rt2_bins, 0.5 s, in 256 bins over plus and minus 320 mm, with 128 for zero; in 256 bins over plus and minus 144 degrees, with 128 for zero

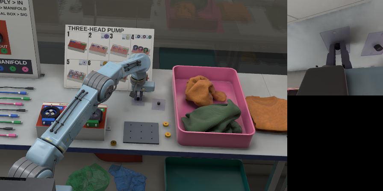R 676 -339 18, 0 0 -100, 0 -100 0, 12. Camera -809 -322 1177, 79 -3 -61, 1 -100 5

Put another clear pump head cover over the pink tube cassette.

0 118 140 147 128 128 128 254
